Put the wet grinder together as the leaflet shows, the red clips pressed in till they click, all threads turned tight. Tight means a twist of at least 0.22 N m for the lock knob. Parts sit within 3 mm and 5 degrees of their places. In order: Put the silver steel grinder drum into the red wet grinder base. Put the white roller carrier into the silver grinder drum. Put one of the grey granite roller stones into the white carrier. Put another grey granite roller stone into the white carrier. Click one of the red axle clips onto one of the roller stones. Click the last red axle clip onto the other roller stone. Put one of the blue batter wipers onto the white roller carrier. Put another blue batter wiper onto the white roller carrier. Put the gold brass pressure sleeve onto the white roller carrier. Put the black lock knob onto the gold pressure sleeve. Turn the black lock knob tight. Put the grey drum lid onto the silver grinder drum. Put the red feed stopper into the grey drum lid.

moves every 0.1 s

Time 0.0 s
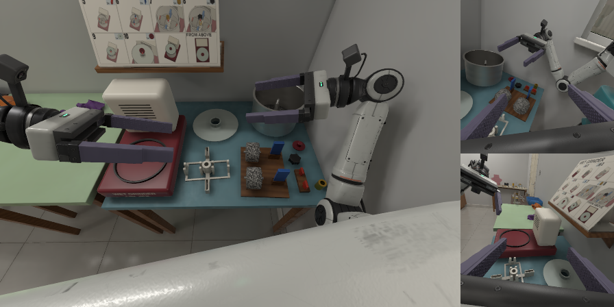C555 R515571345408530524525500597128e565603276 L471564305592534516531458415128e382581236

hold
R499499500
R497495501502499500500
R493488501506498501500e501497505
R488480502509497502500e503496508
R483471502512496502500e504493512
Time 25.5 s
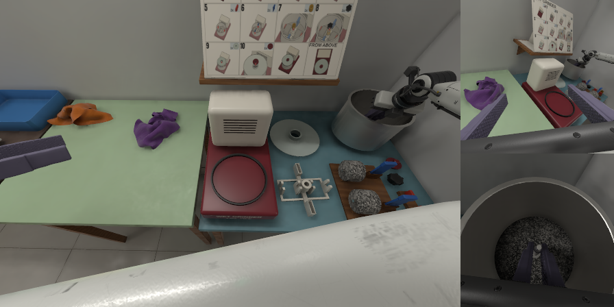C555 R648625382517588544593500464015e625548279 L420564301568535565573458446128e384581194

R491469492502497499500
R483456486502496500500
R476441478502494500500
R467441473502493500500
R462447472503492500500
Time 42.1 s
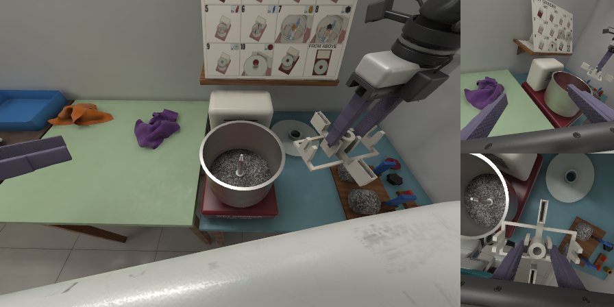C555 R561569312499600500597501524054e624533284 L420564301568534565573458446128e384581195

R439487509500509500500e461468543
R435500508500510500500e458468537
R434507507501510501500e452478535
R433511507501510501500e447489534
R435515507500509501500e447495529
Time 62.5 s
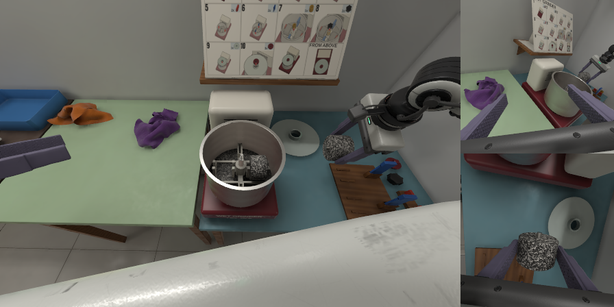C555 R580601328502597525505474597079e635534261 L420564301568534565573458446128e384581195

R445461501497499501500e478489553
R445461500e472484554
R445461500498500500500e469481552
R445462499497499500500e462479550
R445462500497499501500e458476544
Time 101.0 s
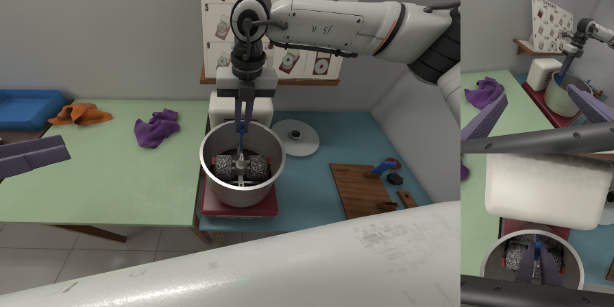C555 R509592337500600499600500499012e581526314 L420564301568534565573458446128e384581195

R501505501
R500505501
R500505500
R500505500
R500505500
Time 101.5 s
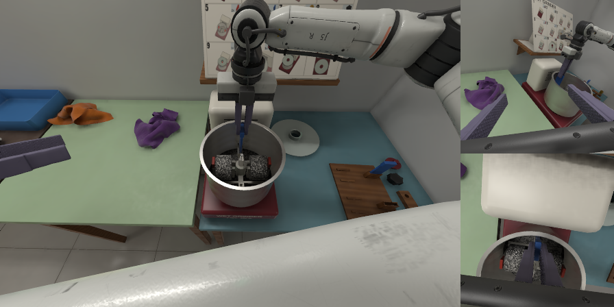C555 R509594337500600499600500500012e581527315 L420564301568534565573458446128e384581195

R500505500
R500505500
R500505500
R500505500
R500505500
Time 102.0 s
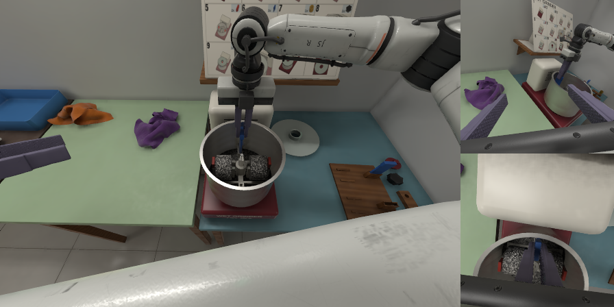C555 R509597337500600499600500500012e581529315 L420564301568534565573458446128e384581195

R500505500
R500505500
R500505500
R500505500
R500505500
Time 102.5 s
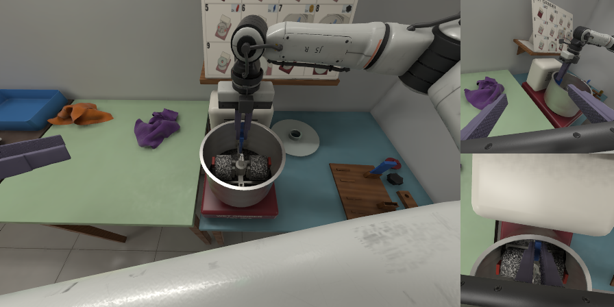C555 R509600337500600499600500500012e581530315 L420564301568534565573458446128e384581195

R500505499
R500504499
R500502500
hold
hold
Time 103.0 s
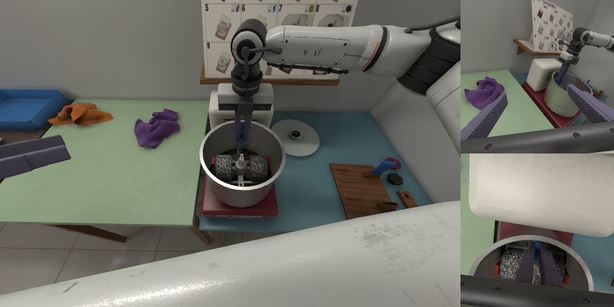C555 R509601337500600499600500500012e581531315 L420564301568534565573458446128e384581195

R500501500500500499512
hold
hold
hold
hold
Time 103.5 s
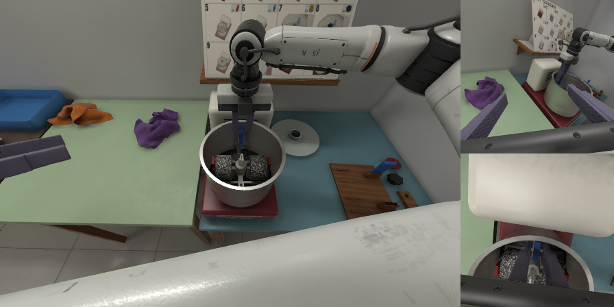C555 R509602337501600499600499500024e580531315 L420564301568534565573458446128e384581195

R500500500
R500495500
R500485500
R500471500
R500456500
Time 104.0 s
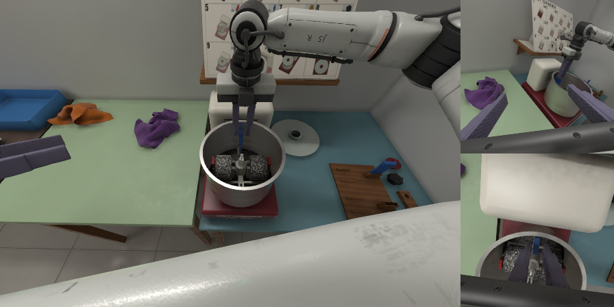C555 R509592337500600499600500500024e580528315 L420564301568534565573458446128e384581195

R506449500500499500500e505473495
R517452499500495500500
R533470497500490500503
R549495496499484500500
R560512496499480500504
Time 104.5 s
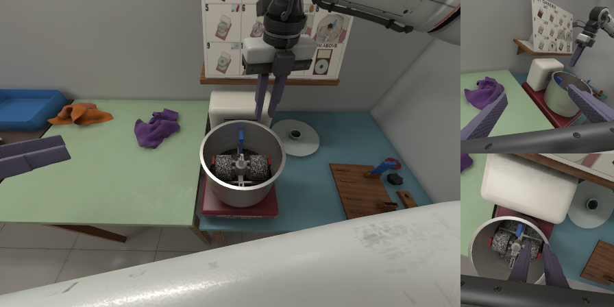C555 R527577336500600499598500519024e592520309 L420564301568534565573458446128e384581195

R563519495500479500500
R563520495500479500503
R563519495500479500500
R563519495500479500500
R562519495500479499500
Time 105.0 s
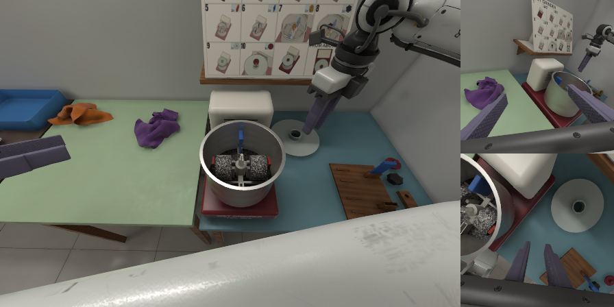C555 R562588333499600500583501556030e619529290 L420564301568534565573458446128e384581195

R562519495500479499503
R563519495500479500500
R563519496500479500500
R563519495500479499500
R562519496500479499504
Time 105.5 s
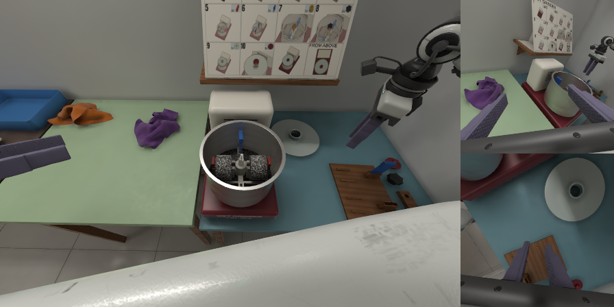C555 R596599330500600499555501583037e633534267 L420564301568534565573458446128e384581195

R562519495500479500500
R563519495500478500500
R563519495501478499500
R560519496501480499503
R555519496500481499500
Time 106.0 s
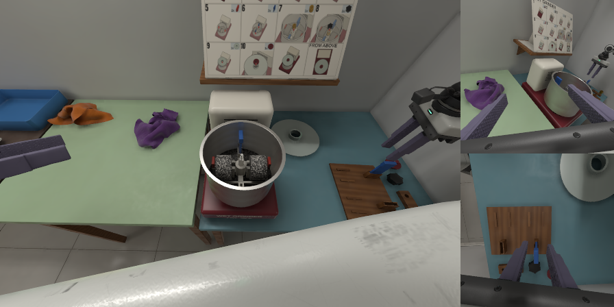C555 R630609327499600500519501598040e637534254 L420564301568534565573458446128e384581195

R542518497500484499500
R522516498500490500500
R507512500500495500500
R501506501
hold
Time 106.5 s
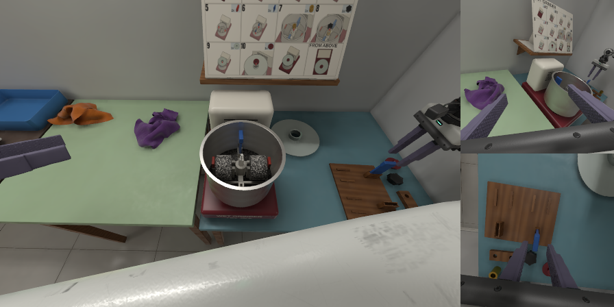C555 R639616327499600499506501600040e637534253 L420564301568534565573458446128e384581195

hold
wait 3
R499499500
hold
hold
hold
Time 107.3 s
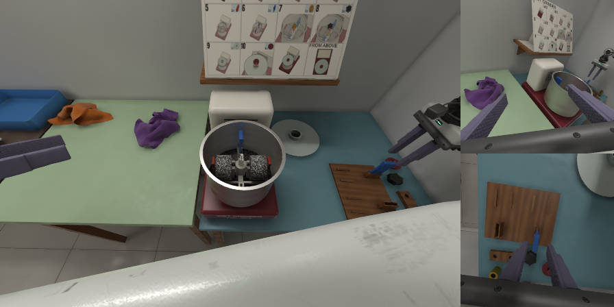C555 R639615327500600499506501600040e637534253 L420564301568534565573458446128e384581195

R500507499501500500500
R500514498501501499500
R499516497
R499516498500500500500
R500515500
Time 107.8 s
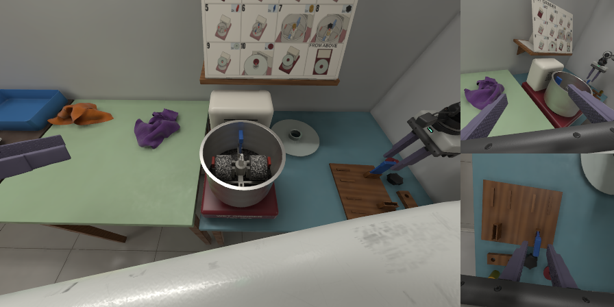C555 R639622326500600500507500600040e637534253 L420564301568534565573458446128e384581195

R500513500500500500460
R500507500
R500502500
R500500500
hold
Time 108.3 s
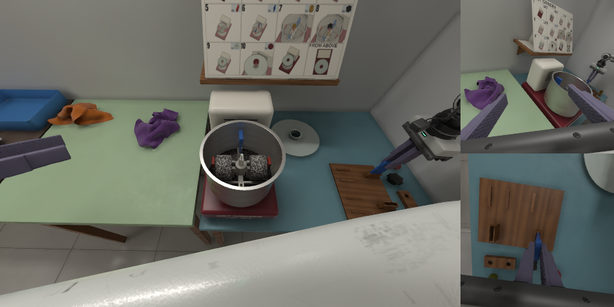C555 R639625326500600500506500600012e637535254 L420564301568534565573458446128e384581195

hold
R500499500
R500492500
R500484500
R499478500
R496474500500502500500
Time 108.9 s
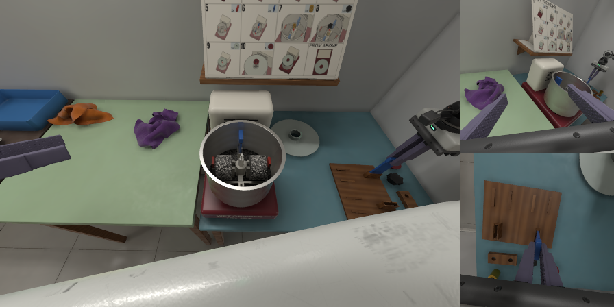C555 R639619326500600500506499600012e637534253 L420564301568534565573458446128e384581195

R485472497500506500500
R471470495500510500500
R457470493500513500500
R447472492499515501500
R444473491499516501500
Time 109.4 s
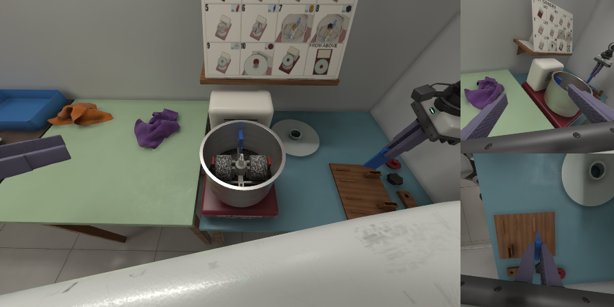C555 R618602323501600501529499596012e637533249 L420564301568534565573458446128e384581195

R443473491499516501500
R442473491499516501500
R442473491499517501500
R442474491499517501500
R442474491499516500500
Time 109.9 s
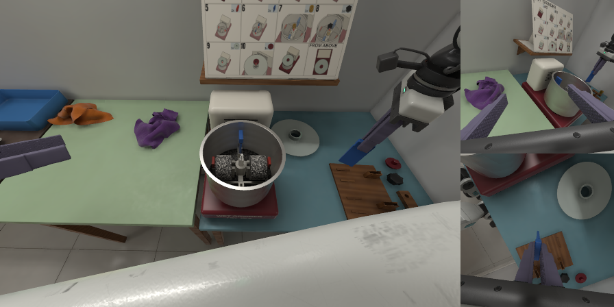C555 R586587318501600500557499582012e635534260 L420564301568534565573458446128e384581195

R443473491500516500500e485495542 Le500500501
R443473491500517501500e480491544
R443473491499517501500e476489546
R443473491499517501500e468484548
R443473492499517501500e463481546
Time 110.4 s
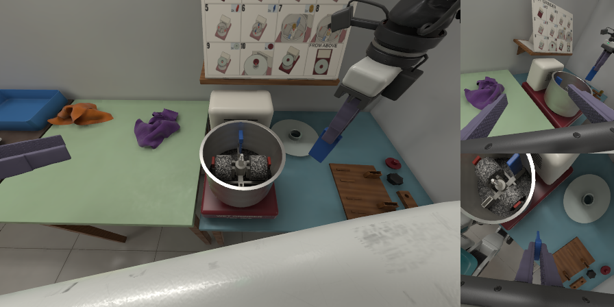C555 R558573313501600500578499563012e623528286 L420564301568534565573458446128e384581195

R443473491499516501500e459472540
R443473490500516501500e456465533
R443476490500517500500e455461526
R442490488500517501500e454469522
R445508486500517501500e455483520
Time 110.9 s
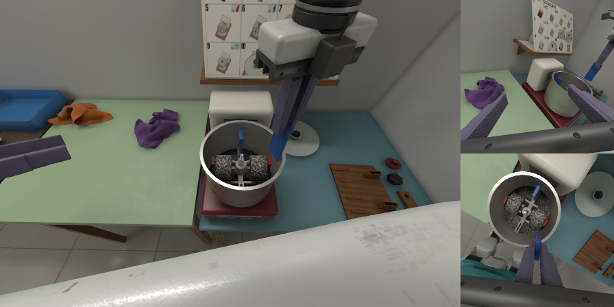C555 R523562307502600499594499533012e598511304 L420564301568534565573458446128e384581195

R457531485500518501500e466499517
R470548486500519501500e477511514
R480554486500518501500e484519513
R485551488500515501500e486524512
R490538492500510501500e492522509
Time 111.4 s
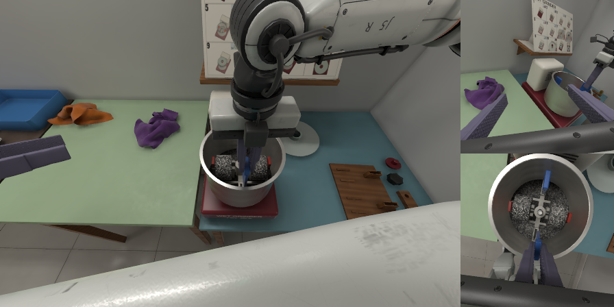C555 R510584300501600499600499504012e583516312 L420564301568534565573458446128e384581195

R496525496500505501500e497514504
R499512499
hold
hold
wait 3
R500501500
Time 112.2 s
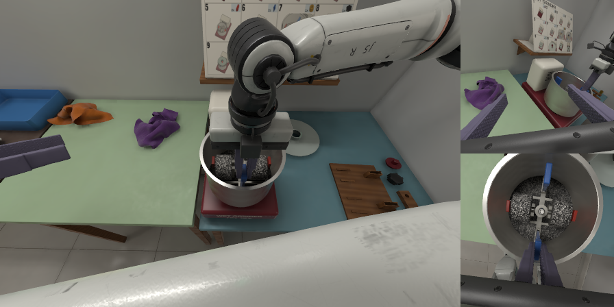C555 R509591299500600499600500499012e582519313 L420564301568534565573458446128e384581195

R501504500
R501506500
R500506500
R500505500
R500505500
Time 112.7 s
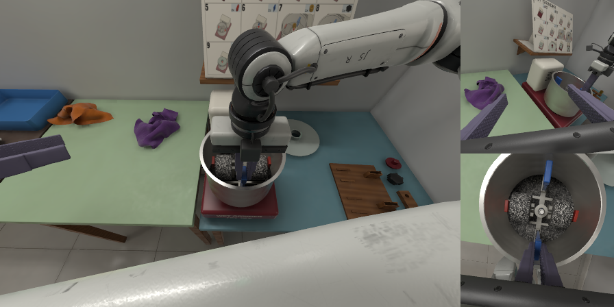C555 R509593299500600499600500499012e582521313 L420564301568534565573458446128e384581195

R500505500
R500505500
R500505500
R500506500
R500506500
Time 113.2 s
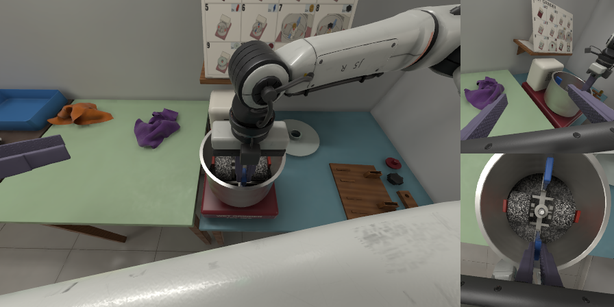C555 R509596299500600499600500499012e582522314 L420564301568534565573458446128e384581195

R500505500
R500505500
R500505500
R500505500
R500505500
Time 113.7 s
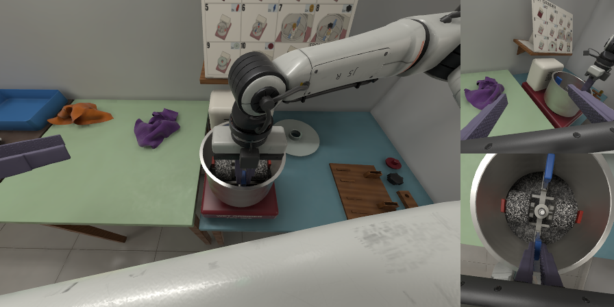C555 R509599299500600499600500499012e582524314 L420564301568534565573458446128e384581195

R500505500
R500505500
hold
hold
hold
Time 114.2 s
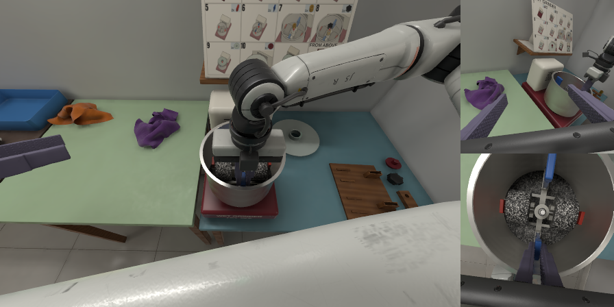C555 R509601299500600499600500499012e582525314 L420564301568534565573458446128e384581195

R500501500500500500512
hold
hold
hold
hold
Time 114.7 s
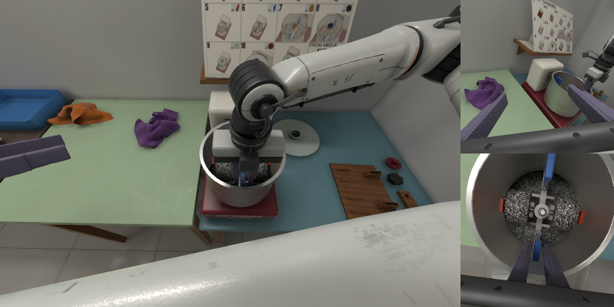C555 R509601299500600499600500499024e582525314 L420564301568534565573458446128e384581195

hold
R500499500
R500492501
R501482501
R506468504500502500500
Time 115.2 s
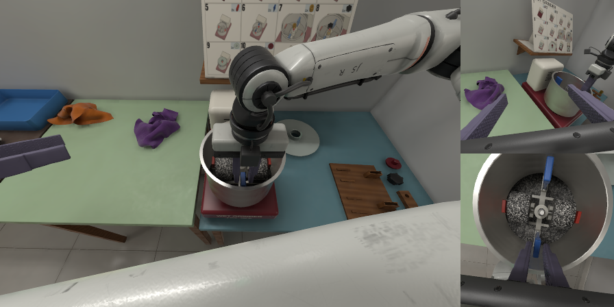C555 R509596299500600499600500499024e582523314 L420564301568534565573458446128e384581195

R515457508501504500503
R532461509502508500500
R549473507503510499505
R561486505503511498500e557498467
R566495502503512498503e561505458
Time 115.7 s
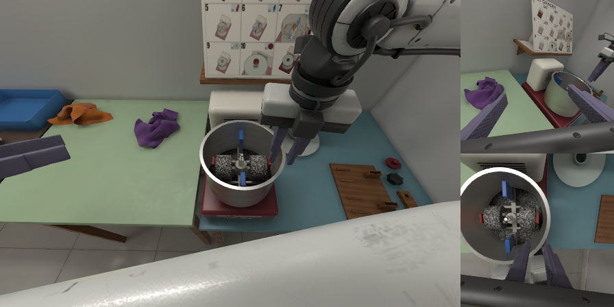C555 R533580303501600504598500482032e604517302 L420564301568534565573458446128e384581195

R567499500503512498500
R567500500503511498503
R567500501503511498500
R568501500503512498503
R567505499503512498500
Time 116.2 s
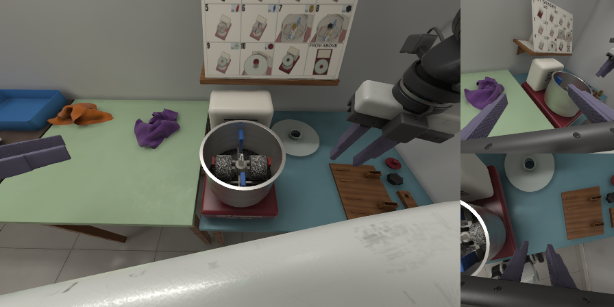C555 R566580303503600509593500463038e632528270 L420564301568534565573458446128e384581195

R567509499503512497503
R567513498503513497500
R566517496503515496503e505525439
R565522495503516495500
R563526495503517495503
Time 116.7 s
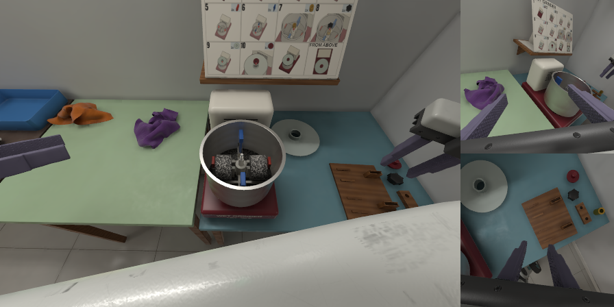C555 R605589301511599513578499437047e637541235 L420563301568534565573458446128e384581195

R562530494503517495500e492511456
R561532493503516494503
R560534492503516494500
R560534492503517495503e492504474
R560534492504517495500e493505481
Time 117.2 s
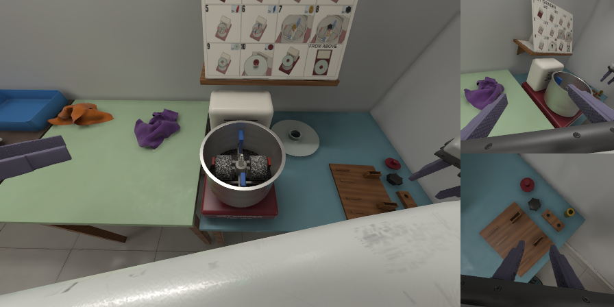C555 R634605298522597513557498418053e633546215 L420564301568534565573458446128e384581195

R560534492504516495500e495503487
R559535491503516495500e497504494
R558535492503516494503e499506500
R553537494503516494500e502505508
R544538496502515495500e504504513
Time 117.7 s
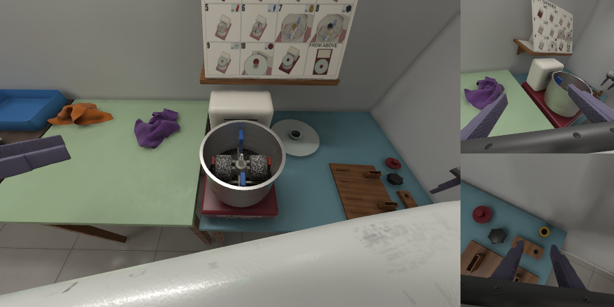C555 R667626293534594509526500403056e632548213 L420564301568534565573458446128e384581195

R531531497501512495500e504505515
R519521498501508496500
R509510500
hold
hold
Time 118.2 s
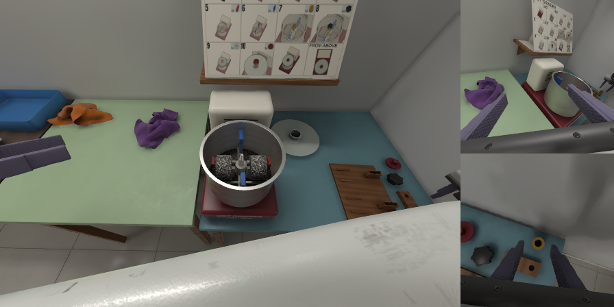C555 R674634292538592507517500401056e633549218 L420564301568534565573458446128e384581195

R504510500
R508519500
R509520501
R507516500500501500460
R503509500500501499460
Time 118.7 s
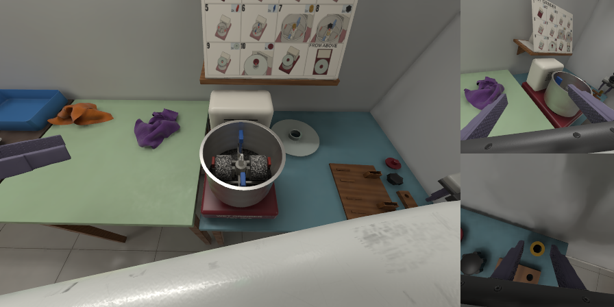C555 R678642292538592506516500401056e634550222 L420564301568534565573458446128e384581195

R501503500500500499460
R500500500500499500460
R500500500500500500470
hold
R500498500e499503498
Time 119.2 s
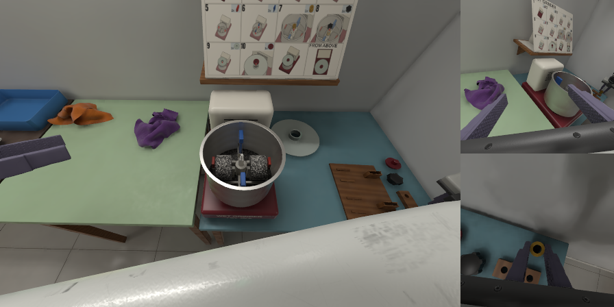C555 R678643292539592506516500401029e634550222 L420564301568534565573458446128e384581195

R500490500500499501500e499502497
R498481501499497501500e499496493
R488472504498492502500e499493491
R475466508497486503500e499492491
R460468513496482503500e499493492
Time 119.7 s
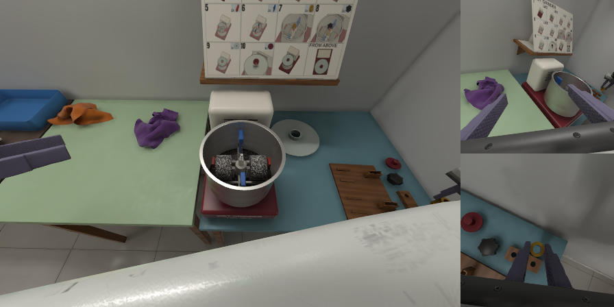C555 R672631294535593508528498404029e633548218 L420564301568534565573458446128e384581195

R447473517496479504500e501493500
R441474520496477504500e502495503
R440474520496477504500e504494509
R440475519496478505500e505494515
R440475519496478505500e505497521
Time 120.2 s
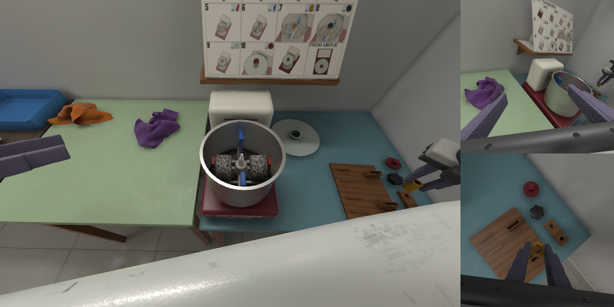C555 R641616304524596514565495424029e635545221 L420564301568534565573458446128e384581195

R440475519496477505500
R440475517496477505500
R439475515496477505500
R438475513497477504500e503493538
R438476511499478504500e501494537
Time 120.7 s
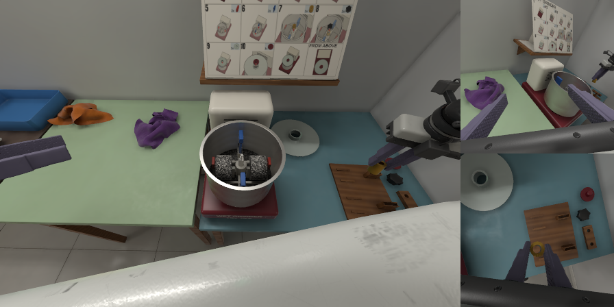C555 R604601314509599515593497463029e638541238 L420564301568534565573458446128e384581195

R438476510502478503500
R437477508503477503500
R436478506503477503500
R436478504504477503500
R436478503504477503500
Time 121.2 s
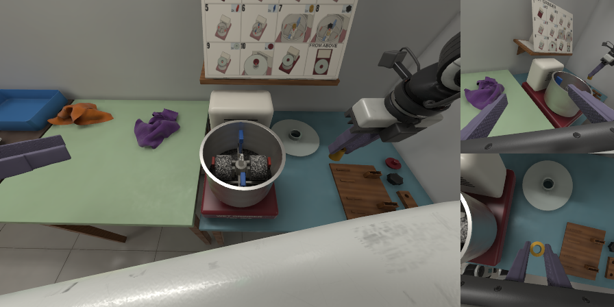C555 R570589317497598522600501507029e635533260 L420564301568534565573458446128e384581195

R436478502504477503500
R436478503504478503500e478474545
R436477502504478503500e473472544
R436477502504477503500e468473542
R436478502503477503500e465475539
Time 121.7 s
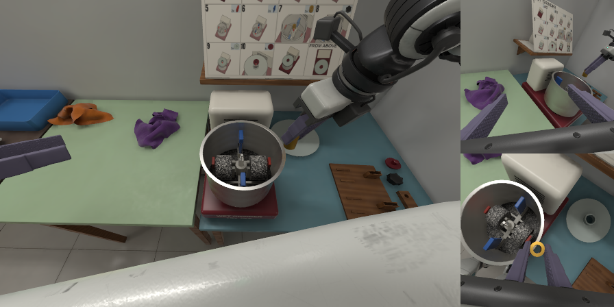C555 R535577318483596524587503549029e622519285 L420564301568534565573458446128e384581195

R436479502504477503500
R439486502504477503500
R447498501504478504500
R467520502505482503500
R486539502505487502500e498519508
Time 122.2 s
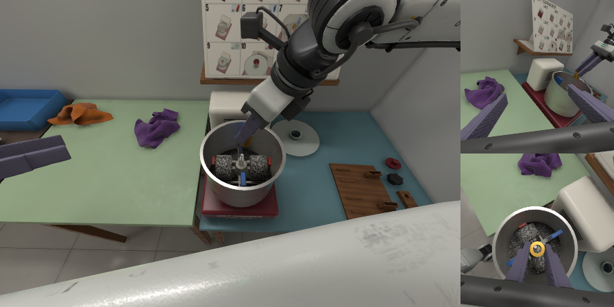C555 R509576318472593522564501577029e604514301 L420564301568534565573458446128e384581195

R497538501503493502500e503516502
R500526501
R500513501500499500500
R501504501
hold
